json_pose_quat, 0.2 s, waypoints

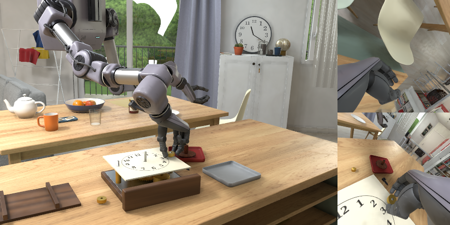R 604 -435 944, 0 0 -100, 45 89 0, 27, tips 15 26 124, 22 68 126, 5 68 125, -11 40 66, -27 38 59. L 558 308 998, 84 55 4, -3 -2 100, 17, tips 15 -31 124, 22 -62 125, 5 -63 125, -12 -63 121, -32 -64 109. Base. Camera 891 -1374 1301, -29 93 -23, 95 31 2
{"right": {"position": [0.604, -0.435, 0.944], "rotation": [0.001, -0.229, -0.973, -0.001], "gripper": 0.027, "thumb": [0.015, 0.026, 0.124], "index": [0.022, 0.068, 0.126], "middle": [0.005, 0.068, 0.125], "ring": [-0.011, 0.040, 0.066], "little": [-0.027, 0.038, 0.059]}, "left": {"position": [0.558, 0.308, 0.998], "rotation": [0.343, 0.330, 0.611, 0.633], "gripper": 0.017, "thumb": [0.015, -0.031, 0.124], "index": [0.022, -0.062, 0.125], "middle": [0.005, -0.063, 0.125], "ring": [-0.012, -0.063, 0.121], "little": [-0.032, -0.064, 0.109]}, "base": [0.000, 0.000, 0.000]}

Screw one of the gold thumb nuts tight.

{"right": {"position": [0.605, -0.435, 0.943], "rotation": [0.002, -0.230, -0.973, -0.001], "gripper": 0.022, "thumb": [0.015, 0.029, 0.124], "index": [0.022, 0.064, 0.125], "middle": [0.005, 0.064, 0.125]}, "left": {"position": [0.558, 0.308, 0.999], "gripper": 0.016, "index": [0.021, -0.062, 0.125], "middle": [0.005, -0.064, 0.125], "ring": [-0.012, -0.062, 0.122], "little": [-0.032, -0.063, 0.109]}}
